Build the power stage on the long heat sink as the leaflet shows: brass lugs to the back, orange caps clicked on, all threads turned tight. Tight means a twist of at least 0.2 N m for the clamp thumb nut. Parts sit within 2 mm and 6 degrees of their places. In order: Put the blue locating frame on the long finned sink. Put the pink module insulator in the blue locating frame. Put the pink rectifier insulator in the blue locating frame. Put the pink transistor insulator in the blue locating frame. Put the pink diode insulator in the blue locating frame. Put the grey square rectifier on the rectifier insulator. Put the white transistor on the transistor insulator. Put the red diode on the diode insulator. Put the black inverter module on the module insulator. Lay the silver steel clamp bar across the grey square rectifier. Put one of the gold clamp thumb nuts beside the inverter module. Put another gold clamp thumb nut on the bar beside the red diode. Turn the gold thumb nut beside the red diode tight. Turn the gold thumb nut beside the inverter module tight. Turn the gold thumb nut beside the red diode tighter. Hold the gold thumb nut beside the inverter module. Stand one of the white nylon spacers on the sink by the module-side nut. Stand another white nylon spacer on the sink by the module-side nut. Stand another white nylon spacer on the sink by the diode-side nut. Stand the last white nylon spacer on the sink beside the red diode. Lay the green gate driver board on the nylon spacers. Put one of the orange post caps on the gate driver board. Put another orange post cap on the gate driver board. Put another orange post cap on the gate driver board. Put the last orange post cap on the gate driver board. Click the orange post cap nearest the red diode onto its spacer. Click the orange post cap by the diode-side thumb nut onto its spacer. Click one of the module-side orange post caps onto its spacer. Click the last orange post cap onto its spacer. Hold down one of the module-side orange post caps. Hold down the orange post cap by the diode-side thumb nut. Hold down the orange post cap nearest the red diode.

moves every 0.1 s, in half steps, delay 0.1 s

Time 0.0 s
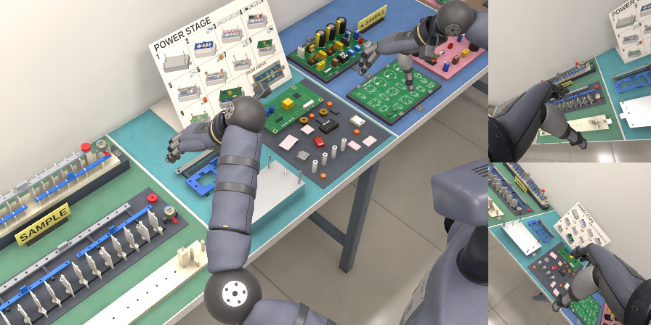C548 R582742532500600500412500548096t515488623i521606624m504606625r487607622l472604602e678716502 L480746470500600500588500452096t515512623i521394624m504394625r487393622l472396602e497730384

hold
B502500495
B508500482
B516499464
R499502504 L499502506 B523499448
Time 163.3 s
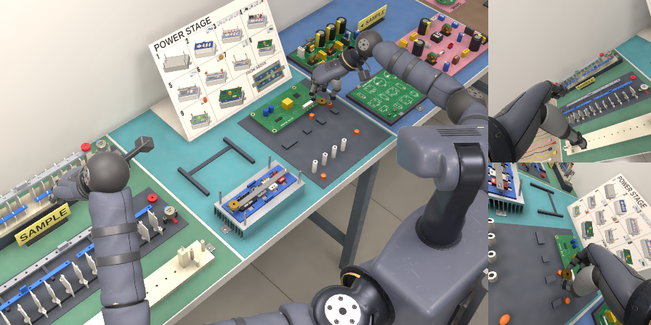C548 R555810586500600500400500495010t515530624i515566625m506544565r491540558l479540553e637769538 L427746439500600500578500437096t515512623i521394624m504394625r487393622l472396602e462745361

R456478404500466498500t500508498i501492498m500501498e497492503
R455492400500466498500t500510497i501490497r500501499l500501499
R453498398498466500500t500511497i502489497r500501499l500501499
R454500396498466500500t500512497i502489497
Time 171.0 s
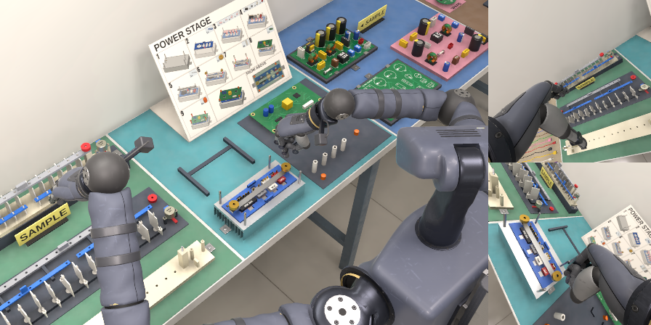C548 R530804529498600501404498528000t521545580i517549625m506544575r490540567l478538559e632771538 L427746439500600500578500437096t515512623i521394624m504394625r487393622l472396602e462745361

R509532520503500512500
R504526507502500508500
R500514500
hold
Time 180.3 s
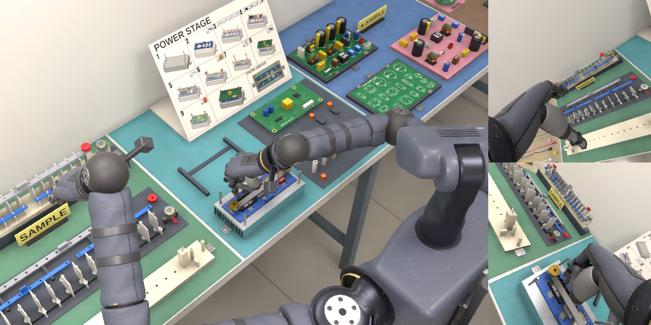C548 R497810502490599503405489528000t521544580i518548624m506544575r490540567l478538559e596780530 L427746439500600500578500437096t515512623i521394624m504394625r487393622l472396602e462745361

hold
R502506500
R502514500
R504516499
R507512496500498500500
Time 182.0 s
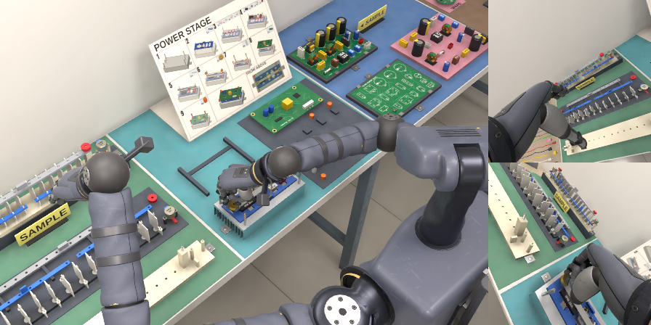C548 R493813496490599503404489527000t521544580i516556627m506544575r490540567l478538559e591781527 L427746439500600500578500437096t515512623i521394624m504394625r487393622l472396602e462745361

R529500511
R521498487i500497499
R498500466
R475502455
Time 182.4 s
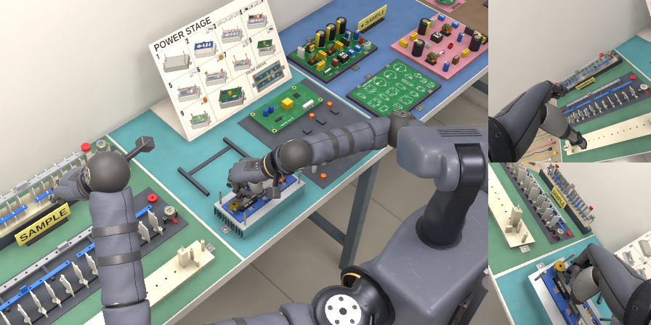C548 R499813498490599503404489528000t521544580i518545624m506544575r490540567l478538559e597782529 L428746439500600500578500437096t515512623i521394624m504394625r487393622l472396602e462745361

R464500453
R462498460i499506502
R464500488i498508503 L495502497
R479502513i499504501
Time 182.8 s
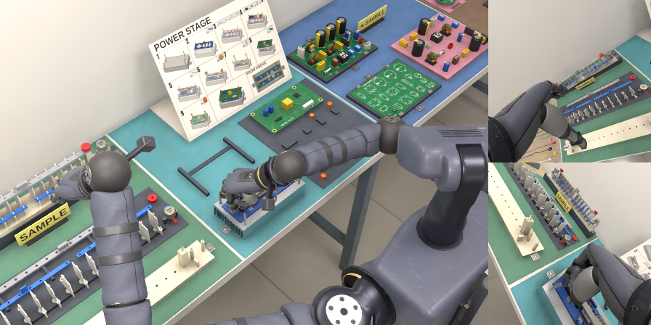C548 R493813490490599503404489527000t521543580i518544623m506544575r490540567l478538559e588783525 L427746439500600500578500437096t515512623i521394624m504394625r487393622l472396602e462745361

R506500535i499505502e517490512 L503498503
R527498545i500502501
R536500545i500502501
R537502541i500496499
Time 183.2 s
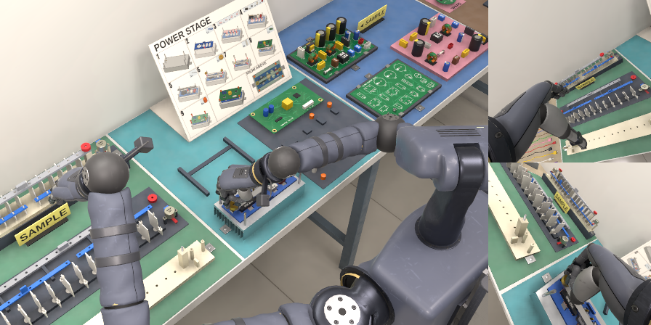C548 R494813497489599503404489527000t521544580i517555627m506544575r490540567l478538559e594782528 L427746439500600500578500437096t515512623i521394624m504394625r487393622l472396602e462745361

R532502513i501492498
R521500485
R497500464i500498499
R475500455
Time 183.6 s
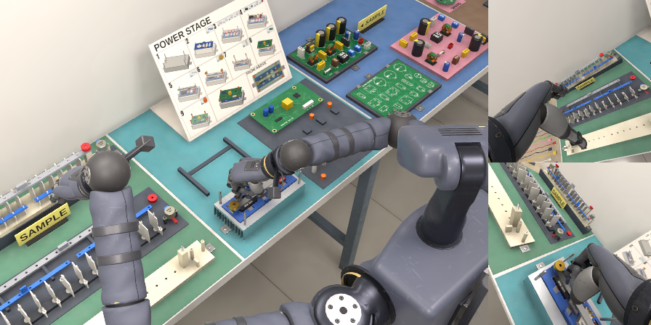C548 R499814498490599503405489528000t521544580i517547624m506544575r490540567l478538559e597782529 L428746440500600500578500437096t515512623i521394624m504394625r487393622l472396602e462745361

R465500451498500500500
R461498458i498510505 L497502497
R466500488500500500500i498512505
R479502513i499504502e490490500
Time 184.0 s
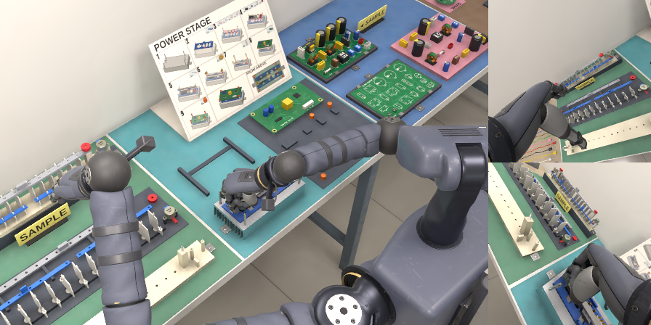C548 R493814490490599503405489528000t521544580i517547624m506544575r490540567l478538559e589783525 L427746439500600500578500437096t515512623i521394624m504394625r487393622l472396602e462745361

R506500535 L503498505
R527498545i500501500
R533498543i500499500
R534500537i501495499
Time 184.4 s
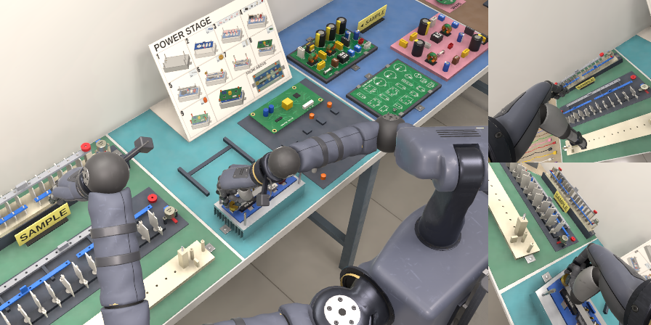C548 R494814497490599503404489528000t521544580i516556627m506544575r490540567l478538559e594782528 L427746439500600500578500437096t515512623i521394624m504394625r487393622l472396602e462745361

R531500511i501493498
R521500487i501495499
R496502466i500498499 L500500498
R475500457
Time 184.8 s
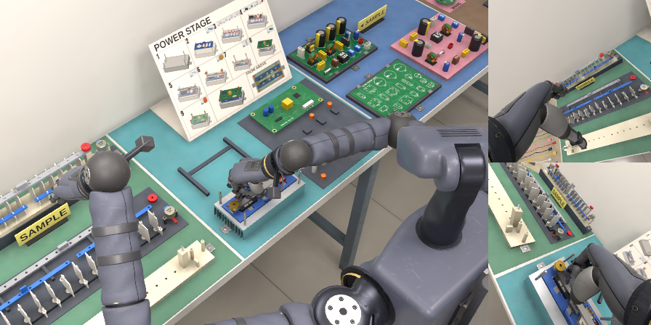C548 R499814498490599503405489528000t521544580i517547624m506544575r490540567l478538559e597783529 L428746440500600500578500437096t515512623i521394624m504394625r487393622l472396602e462745362

R466500453
R461498458i498510505e456496480
R466500486i498512505 L495502495
R479500513i499505502
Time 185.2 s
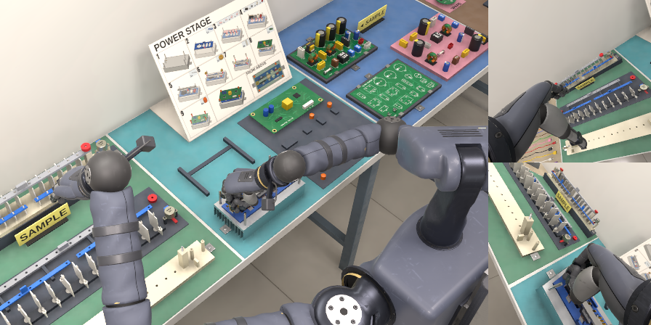C548 R493814490490599503404490528000t521544580i517547624m506544575r490540567l478538559e589782525 L427746439500600500578500437096t515512623i521394624m504394625r487393622l472396602e462745361

R505500536i500501500 L503498503
R525498545i500501500 L505498505
R535500543
R536502537i500495499
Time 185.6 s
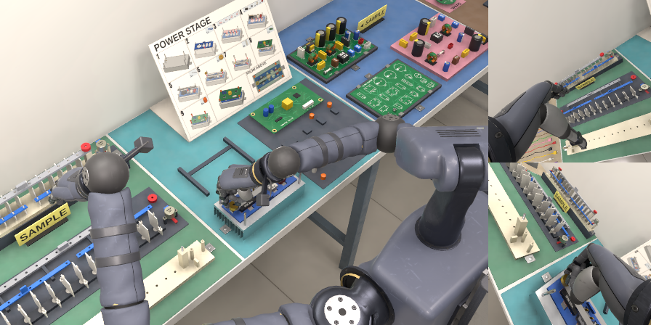C548 R494814497490599503404489528000t521544580i516556627m506544575r490540567l478538559e594782528 L427746439500600500578500437096t515512623i521394624m504394625r487393622l472396602e462745361

R531502511i501493498
R519500485i501495498
R496500466i500497499
R475500457
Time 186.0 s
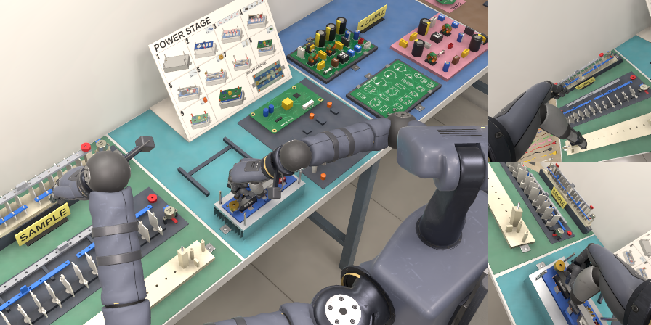C548 R499814498490599503405489528000t521544580i517547624m506544575r490540567l478538559e597783529 L428746440500600500578500437096t515512623i521394624m504394625r487393622l472396602e462745362

R465500451i499504502e454498480
R463498456
R466498486 L495502495
R477500514i499505502
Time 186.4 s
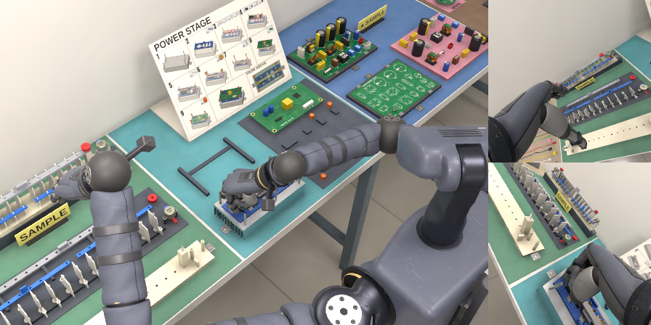C548 R493814490490599503404490528000t521544580i517547624m506544575r490540567l478538559e588783525 L427746439500600500578500437096t515512623i521394624m504394625r487393622l472396602e462745361

R505500538i500501500 L503498503
R527500545
R535500543
R537502541i500495499
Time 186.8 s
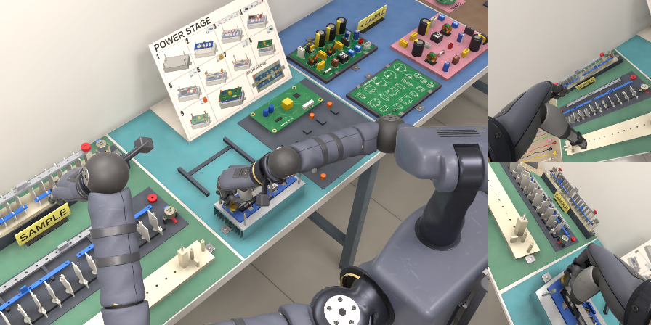C548 R494814497490599503404489528000t521544580i516555626m506544575r490540567l478538559e594782528 L427746439500600500578500437096t515512623i521394624m504394625r487393622l472396602e462745361

R526500521i501494498
Ri500498499
Ri500501500
Ri500502501
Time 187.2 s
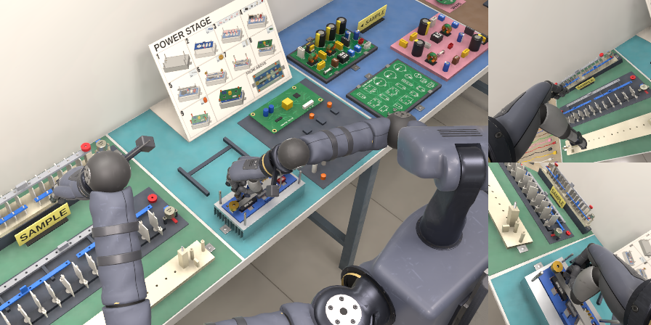C548 R498814501490599503405489528000t521544580i518545624m506544575r490540567l478538559e598782530 L428746439500600500578500437096t515512623i521394624m504394625r487393622l472396602e462745362

Ri500502501
hold
R507500494
R513500485i500501500
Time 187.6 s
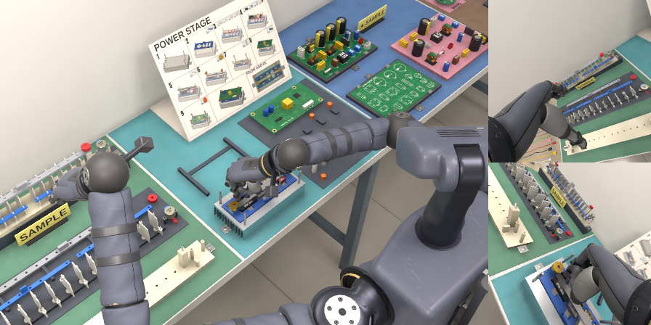C548 R498814501490599503404489528000t521544580i518547624m506544575r490540567l478538559e597782530 L427746439500600500578500437096t515512623i521394624m504394625r487393622l472396602e462745362

R506500472
R485500463e471496489
R471500456i499502501
R461498450i499504502
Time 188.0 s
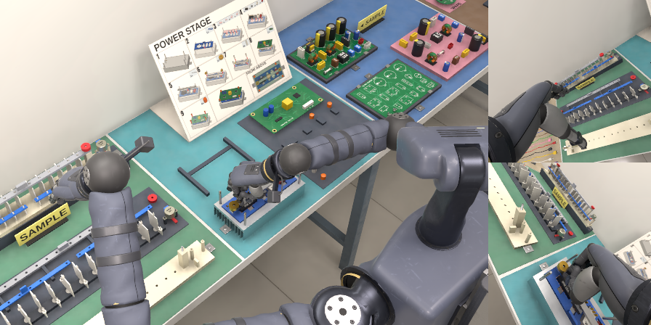C548 R498814496491600503405490528000t521543581i519540621m506544575r490540567l478538559e594782528 L428745440500600500578500437096t515512623i521394624m504394625r487393622l472396602e462745362

R458500471 L492504494
R467500502i499507503
R492500527 L503500503
R519498543 L508496506
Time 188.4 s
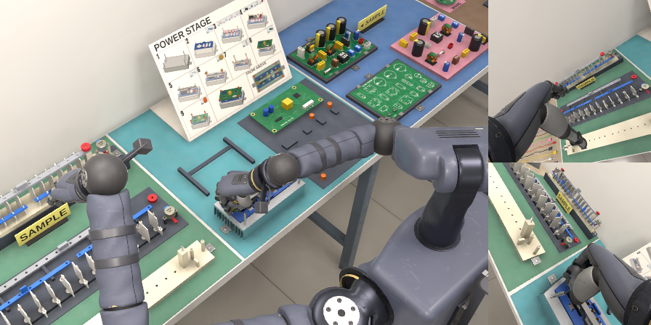C548 R491814491490599503404490527000t521544580i518546624m506544575r490540567l478538559e589782525 L426746439500600500578500437096t515512623i521394624m504394625r487393622l472396602e462745361

R534498545
R536502545i500497499
R532502523i501491497
R528500497i501492498
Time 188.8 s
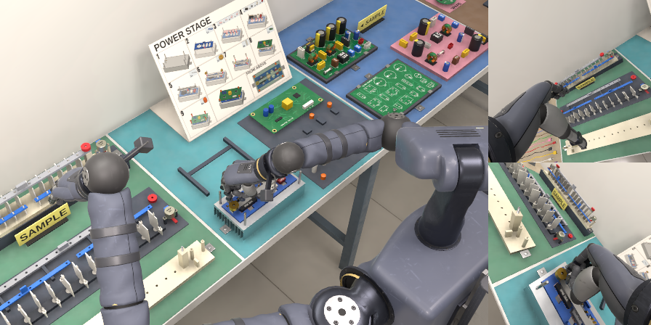C548 R497814500490599503404489528000t521544580i517551625m506544575r490540567l478538559e597782529 L427746439500600500578500437096t515512623i521394624m504394625r487393622l472396602e462745361

R510500475i500498499
R484500461i500499500
R469500456i500501500
R464498451e452496479
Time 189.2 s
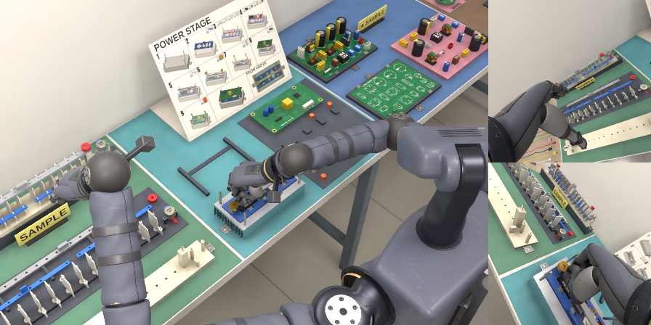C548 R499815497490599503405490528000t521544580i518541622m506544575r490540567l478538559e596783528 L428746440500600500578500437096t515512623i521394624m504394625r487393622l472396602e462745362

R462498472i498511504 L495502495
R467500502i498508503
R490502525i499505502
R519498543i500502501 L505498505
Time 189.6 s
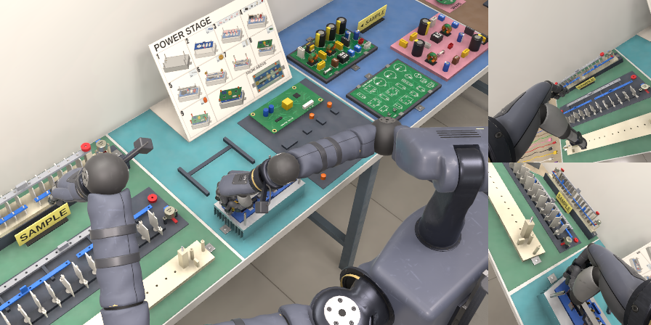C548 R491815491490599503404490528000t521544580i517547624m506544575r490540567l478538559e589782525 L427746439500600500578500437096t515512623i521394624m504394625r487393622l472396602e462745361

R534498545
R535500543
R532500523i500494498
R528500497i500494498
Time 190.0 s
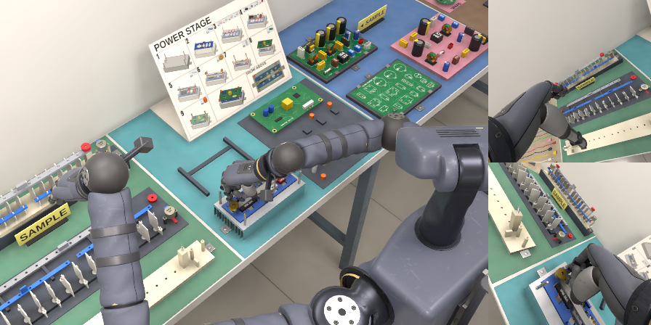C548 R497814500490599503405489528000t521544580i517550625m506544575r490540567l478538559e597782529 L427746440500600500578500437096t515512623i521394624m504394625r487393622l472396602e462745362

R510500475
R486500460i500501501
R469500456
R461500448i499504501e451498477
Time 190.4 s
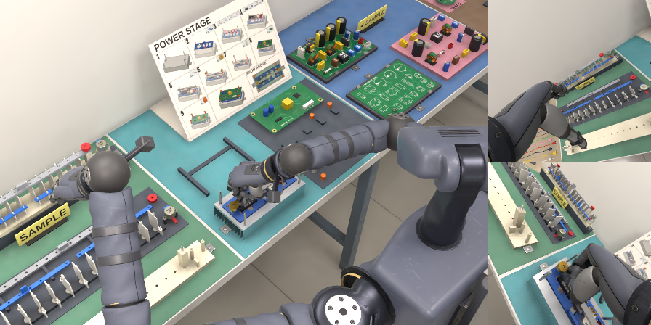C548 R498814496490599503405490528000t521544580i519539621m506544575r490540567l478538559e594784527 L428746440500600500578500437096t515512623i521394624m504394625r487393622l472396602e462745362

R462500470i498510504 L494502493
R469500499i498512505
R492500527i499504502
R519498543i500499500 L506498507
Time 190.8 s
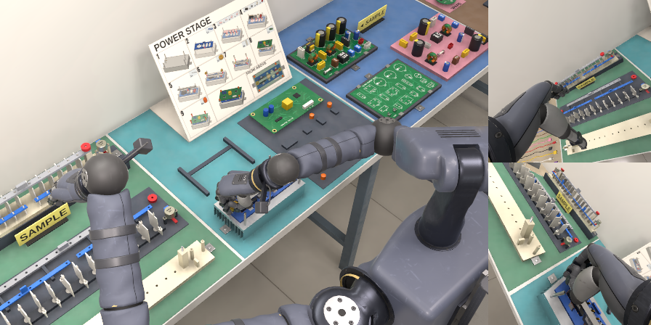C548 R491815491490599503404490528000t521544580i517550625m506544575r490540567l478538559e589783525 L427746439500600500578500437096t515512623i521394624m504394625r487393622l472396602e462745361

R534498545i500498499
R535502543i501496499
R532502523i501494499 L502498500
R528500495i501494498
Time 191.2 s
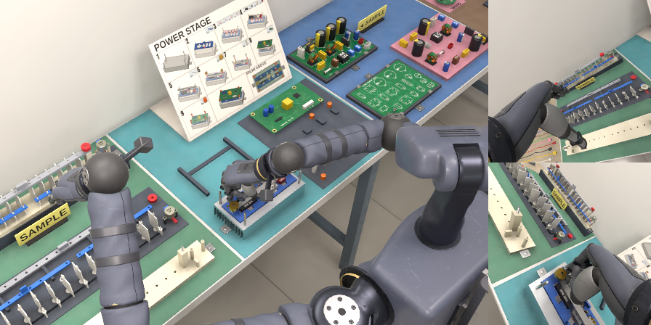C548 R497815500490599503404489528000t521544580i517549625m506544575r490540567l478538559e597783529 L427746440500600500578500437096t515512623i521394624m504394625r487393622l472396602e462745361

R510498475i500498499
R484500461
R469500456e456498482
R462500445i499507502e452496479
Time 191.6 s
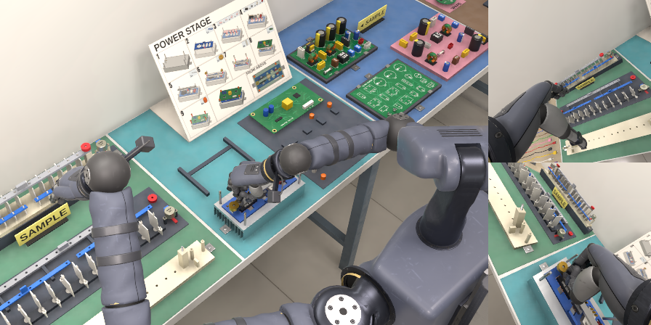C548 R498814497491599504405490529000t521542581i519540621m506544575r490540567l478538559e594783528 L428745440500600500578500437096t515512623i521394624m504394625r487393622l472396602e462745362

R461498456 L492504492
Ri498511504
Ri499505502
Ri500502501 L508496508
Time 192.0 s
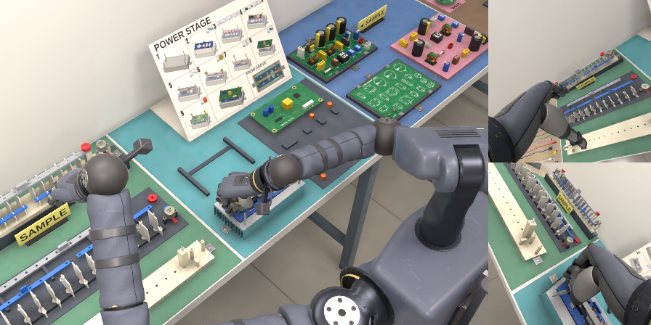C548 R492815489490599503404490527000t521544580i517547624m506544575r490540567l478538559e588783525 L426746438500600500578500437096t515512623i521394624m504394625r487393622l472396602e462745361

hold
hold
hold
hold
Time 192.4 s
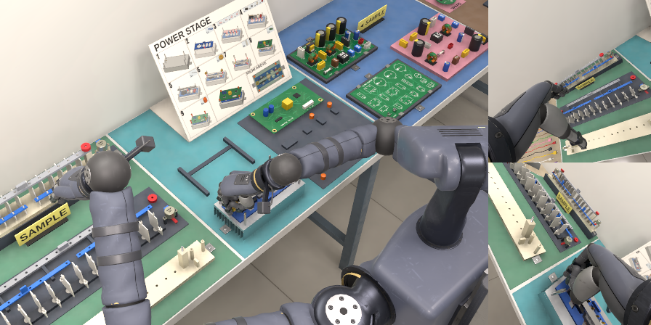C548 R493814489490599503404489528000t521544580i518548625m506544575r490540567l478538559e589783525 L427746439500600500578500437096t515512623i521394624m504394625r487393622l472396602e462745361

R500500500
hold
R500500500
hold
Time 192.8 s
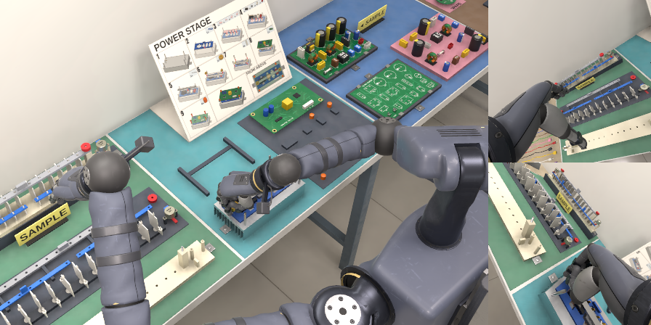C548 R493814490490599503405489528000t521544580i518548625m506544575r490540567l478538559e588783525 L427746440500600500578500437096t515512623i521394624m504394625r487393622l472396602e462745361

R500498500
R502486500
R503472503
R514464517
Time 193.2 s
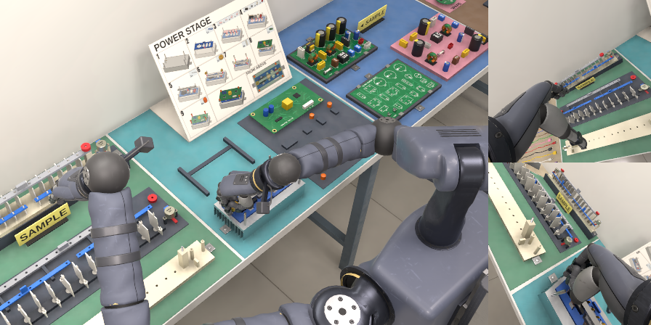C548 R493812490490599503404490528000t521544580i518548625m506544575r490540567l478538559e588782525 L427746440500600500578500437096t515512623i521394624m504394625r487393622l472396602e462745361

R529464534
R549476556
R565492575
R572500584e597492536
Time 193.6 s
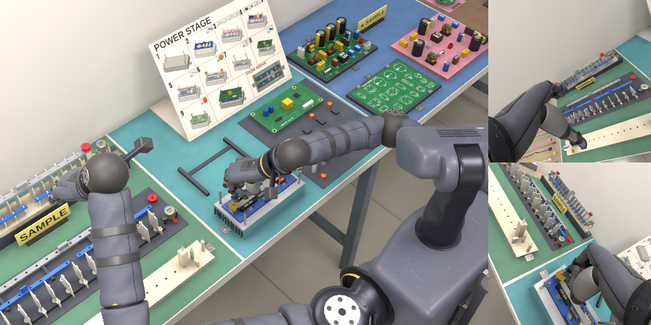C548 R500807498490599503405489528000t521544580i518548625m506544575r490540567l478538559e600779531 L427746439500600500578500437096t515512623i521394624m504394625r487393622l472396602e462745361

R571500582e600488531
R571498582e598486524
R571500580e596488516
R568500578e591486509
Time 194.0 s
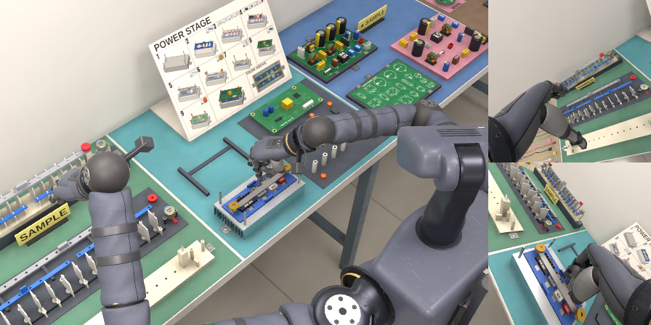C548 R516807516490599503405489528000t521544580i518548625m506544575r490540567l478538559e621777537 L427746439500600500578500437096t515512623i521394624m504394625r487393622l472396602e462745361

R562502571e581484505
R552506562
R540512548
R526518531
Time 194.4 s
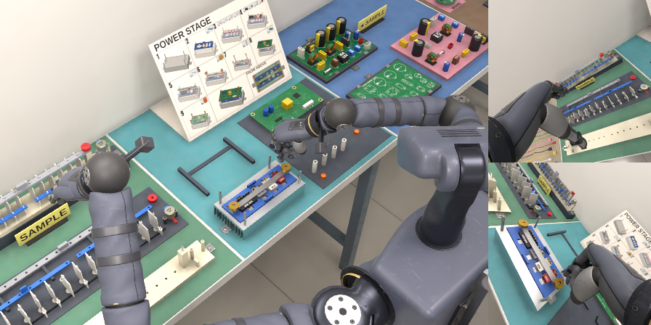C548 R528807530490599503405489528000t521544580i518548625m506544575r490540567l478538559e636774537 L427746440500600500578500437096t515512623i521394624m504394625r487393622l472396602e462745362

R514520515
R505512505
hold
hold
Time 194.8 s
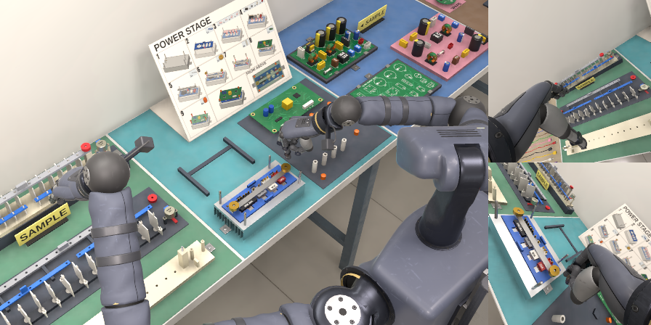C548 R531810533490599503404489528000t521544580i518548625m506544575r490540567l478538559e638775536 L427746440500600500578500437096t515512623i521394624m504394625r487393622l472396602e462745362

R498510500
R498520500
R502520500500502500500
R505512497
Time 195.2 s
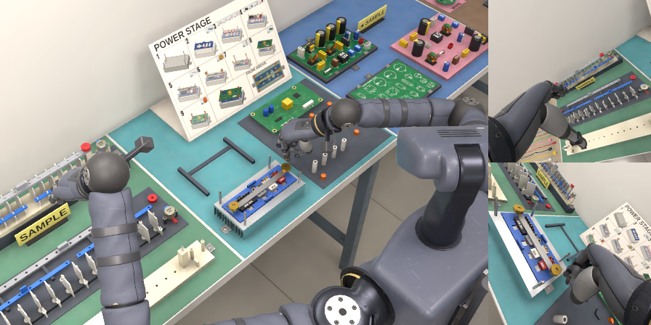C548 R531813533490599503405489528000t521544580i518548625m506544575r490540567l478538559e638776536 L427746440500600500578500437096t515512623i521394624m504394625r487393622l472396602e462745362

R511506487
R513502476
R496500466
R478500458
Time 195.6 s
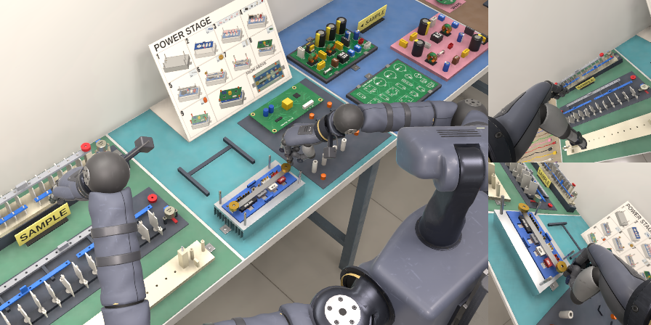C548 R532814530490599504405489529000t521544580i518547624m506544575r490540567l478538559e639777536 L427746440500600500578500437096t515512623i521394624m504394625r487393622l472396602e462745362

R463500447
R454498439i499504502 L494502493
R455496476i498508503 L491504488
R472500511i499506502
